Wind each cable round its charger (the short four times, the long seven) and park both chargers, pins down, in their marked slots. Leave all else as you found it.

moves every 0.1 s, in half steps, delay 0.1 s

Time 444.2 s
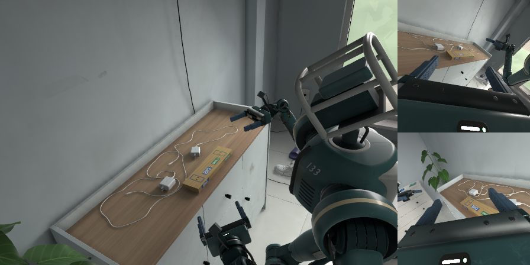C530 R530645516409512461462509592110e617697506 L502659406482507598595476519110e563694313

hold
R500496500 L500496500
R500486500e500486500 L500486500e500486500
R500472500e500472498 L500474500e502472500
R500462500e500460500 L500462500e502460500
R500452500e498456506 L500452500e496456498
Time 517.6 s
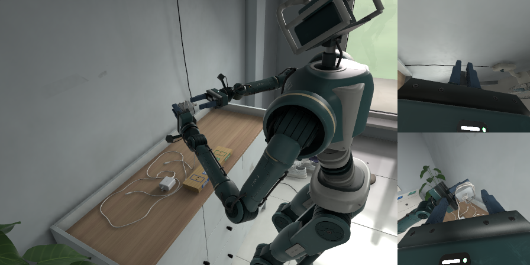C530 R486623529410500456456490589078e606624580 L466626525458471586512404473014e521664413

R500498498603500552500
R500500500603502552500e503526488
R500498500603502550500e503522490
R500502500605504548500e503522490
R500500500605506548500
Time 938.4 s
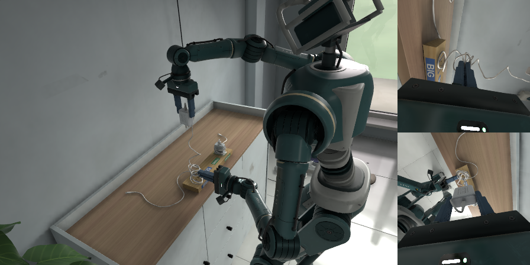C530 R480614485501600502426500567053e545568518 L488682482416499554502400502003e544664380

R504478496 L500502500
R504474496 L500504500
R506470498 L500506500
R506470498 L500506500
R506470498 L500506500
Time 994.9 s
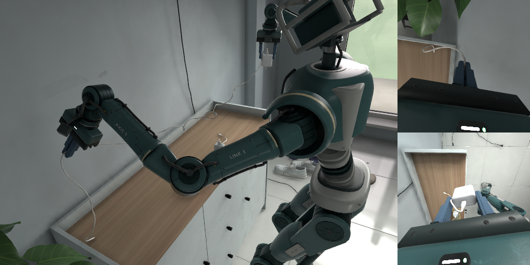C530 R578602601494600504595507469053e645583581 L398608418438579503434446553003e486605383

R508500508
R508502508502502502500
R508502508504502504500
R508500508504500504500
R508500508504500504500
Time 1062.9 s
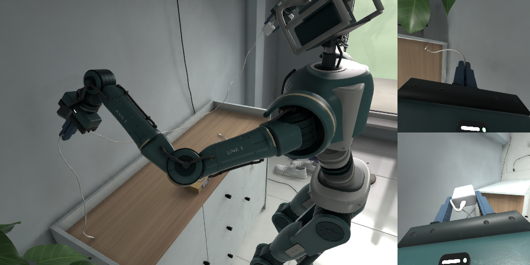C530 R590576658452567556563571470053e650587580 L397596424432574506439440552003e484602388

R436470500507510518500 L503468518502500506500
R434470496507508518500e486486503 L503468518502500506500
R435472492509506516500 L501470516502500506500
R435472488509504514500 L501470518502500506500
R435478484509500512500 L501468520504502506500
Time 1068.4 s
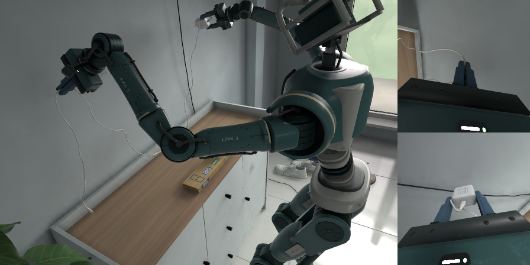C530 R503555615416524548543584533053e617575584 L396569440420557517454423545003e480593399

hold
hold
hold
hold
hold
R489502491502496500500 L500514494500500498500
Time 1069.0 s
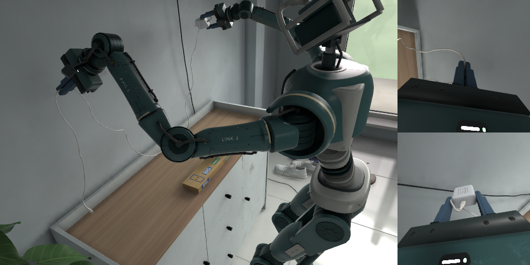C530 R503555615416524548543584533053e617575584 L396569440420557517454423545003e480593399

R479506477506492500500 L497532486498498496500
R468510462510488499500 L493548474496494494500
R463510452514486499500 L490558469496492492500
R463512450514484499500 L490564465495492490500
R463512448514484501500 L492566466493494488500
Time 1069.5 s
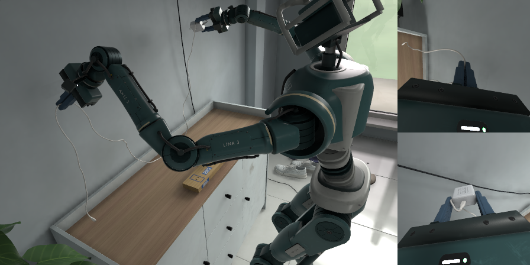C530 R495558605411520541539580545053e613575585 L395582434423563511448428545003e481598394

R463512448514484501500 L492564466495492490500
R463510448514484501500 L492564468495492490500
R463510448514484499500 L492566470497492490500
R463512448514484499500e478492495 L495568474499492490500
R465514448514482501500 L497568476501492490500
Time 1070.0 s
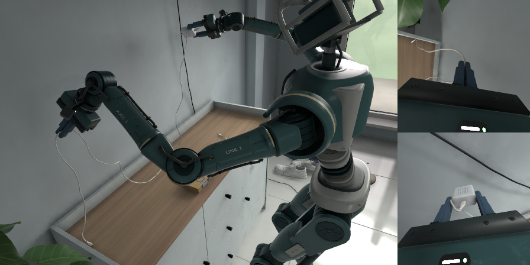C530 R485561591406515530531573561053e607576584 L393600425429570503438434543003e483605389

R467514446514482501500 L499568476501494490500
R471522448514484501500 L499568480501494490500
R473526445514482501500 L499570482503492490500
R477530447514480503500 L499570482506492492500
R483534449514482503500 L501568484506492492500
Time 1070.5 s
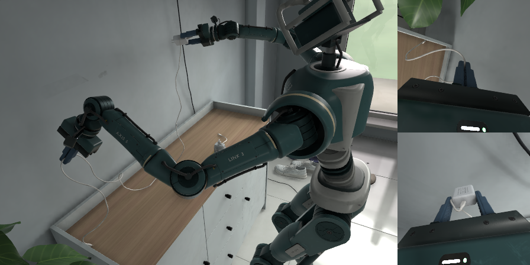C530 R477566578402512517520565573053e603577584 L392617420434575501430439537003e486610386

R489540451512482503500 L505570484505492490500
R493542452512480503500 L509570483503492490500
R498544456512480503500 L513568481503492490500
R502546458510482505500 L515566481506492492500
R501548456510482505500 L521566481506492492500
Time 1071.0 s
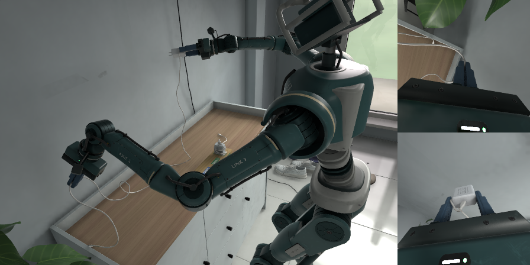C530 R475579564400507499503555584053e601585585 L395638415442581499422444528003e490617381

R501548456510482503500 L525566483504492492500
R503546456510482503500 L527562482504492492500
R504546458510482505500 L531562480504492492500
R506546460510482505500 L533562482504492492500e522508469
R510548457508484504500 L533562482504492492500
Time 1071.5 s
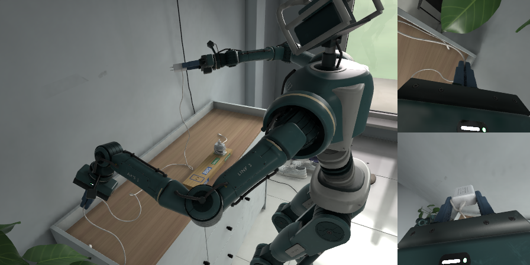C530 R476592552402504482486546588053e601595585 L403656410448585498416449520003e496622373

R512548459506486504500 L533560484506492492500
R514548461506486504500 L535560488506492492500
R516548461504486504500 L538560492504490494500
R518546463504486504500 L540560494504490494500
R520548463504486504500 L542560498506490496500
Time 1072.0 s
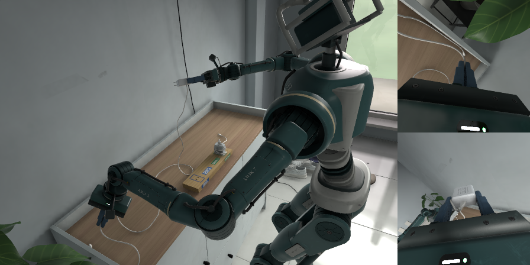C530 R479604543404502471475541588053e602604585 L412670407453588497412454511003e500624368

R520546465502488504500 L542558500506490496500
R522546465502488504500 L542556504506490496500
R522546463502488504500 L542556506506490496500
R520542467502490502500 L540550504506492496500
R516536471502490502500 L534544504504492498500
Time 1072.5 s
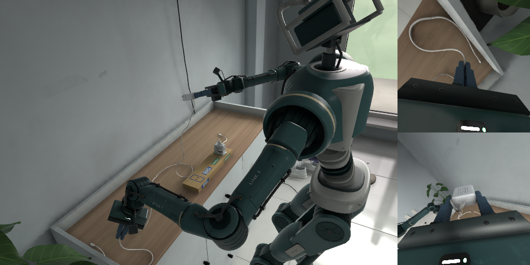C530 R485617533408500461463537585053e605616583 L424686407456590497410456500003e506626363

R513528477502492502500 L526534503504494498500
R507520486502496502500 L518524503502496498500
R504510492
R502502498500498500500 L504504500
hold
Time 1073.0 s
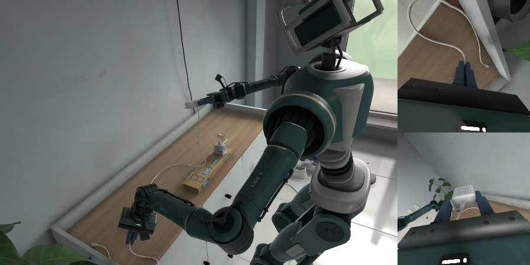C530 R487623529410500456459536584053e606622581 L429692408458591497410457496003e509628362

hold
hold
R500498500
hold
hold
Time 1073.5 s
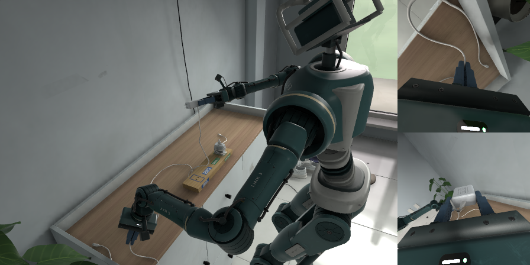C530 R487623529410500456459536584053e606621582 L429693407458591497410458496003e509628361

hold
hold
hold
hold
hold
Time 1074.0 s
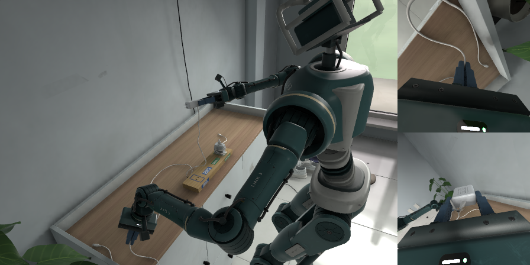C530 R487623529410500456459536584053e606621582 L429692407458591497410458496003e509628361

hold
hold
hold
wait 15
L500500502502500500519
L500498504502500500527
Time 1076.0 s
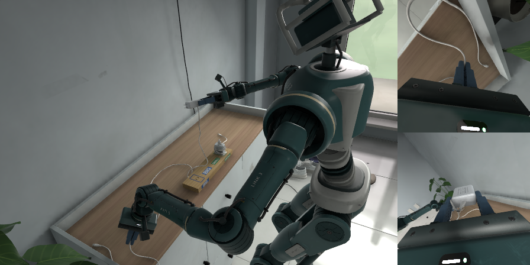C530 R487623529410500456459536584053e606621582 L429692407458591497410458496003e509628361

L506486502500500500500
L514470503500500500520
L527452509
L539436516500500500506
L549430523
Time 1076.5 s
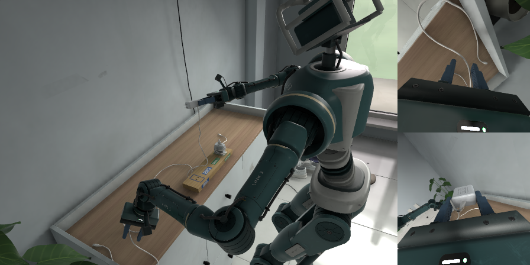C530 R487623529410500456459536584053e606621582 L432686409458591498410457495036e509624359

L552434529
L533458520
L510486507
hold
hold
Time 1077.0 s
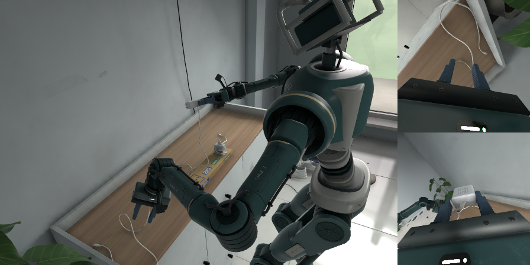C530 R487623529410500456459536584053e606621582 L441673414457590498410457495040e510617355

L500500500
R500498500 L500498500
R500488500e500492498 L500488500e500486500
R500472500e502476498 L500472500e500470500
R500458500e500462500 L500458500e500460500
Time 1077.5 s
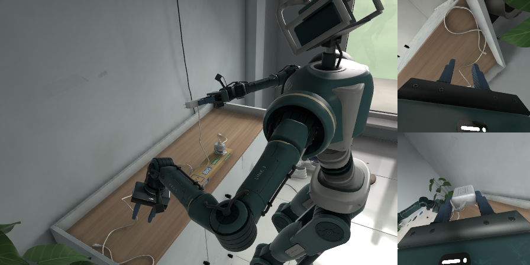C530 R487622529410500456459536584053e606620582 L441672414458591498410458495040e509616355

R500448500e498454502 L500450500e500456500
R500450500e500454502 L500452500e500456500
R500456500e500458500 L500456500e500456500
R500460500e502464498 L500460500e500460500
R500460500e500464498 L500460500e500462500
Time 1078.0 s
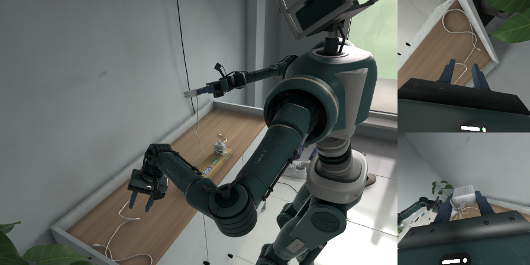C530 R487609529410500456459536584053e606608582 L441660414458591498410458495040e509604355

R500462500e502466498 L500464500e500462500
R500474500e502474496 L500474500e500466502
R500488500e502486496
hold
hold
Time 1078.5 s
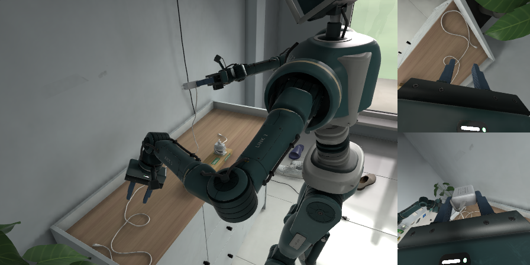C530 R487601529410500456459536584053e606600582 L441652414458591498410457495040e509595355

hold
hold
hold
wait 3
R500500500500500502500
R500500500504500502500
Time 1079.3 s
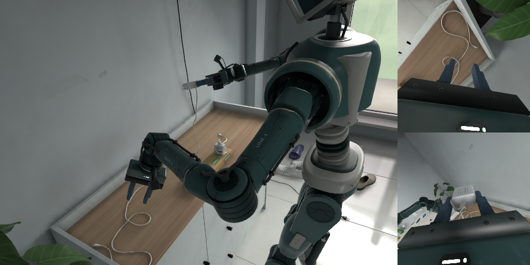C530 R487601529410500456459536584053e606600581 L441652414458591498410458495040e509595355

R500500500508500504500
R500500500512500505500
R500500500514500507500
R500500500517500509500
R500500500519500511500
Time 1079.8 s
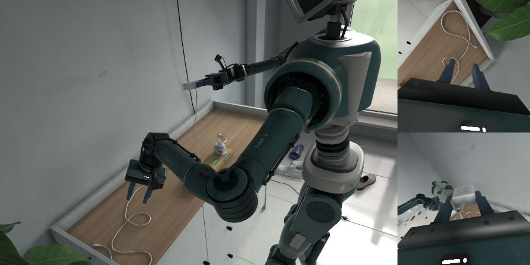C530 R487602529410500456458527587053e606600582 L441652414458591498410458495040e509595355

R500500500523500513500
R498500502525500513500
R498500502523500511500
R500500500523500511500
R500500500523502513500
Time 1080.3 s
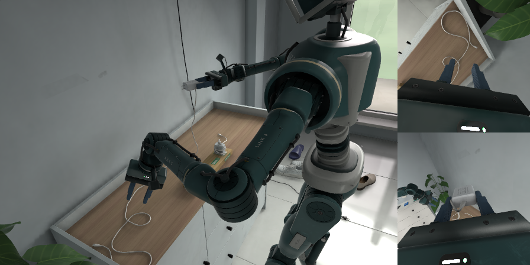C530 R487602529410500456456504590053e606600581 L441652414458591498410458495040e509595355

R500500502523502513500
R500502500521500509500
R500500500516500507500
R498500500512500507500
R500500500510500505500
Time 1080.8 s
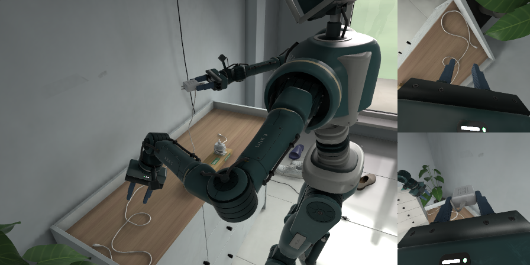C530 R487602529410500457458480588053e606601581 L441652414458591498410458495040e509595355

R500500500506500504500
hold
R500500500
hold
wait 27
L489486519496516508510
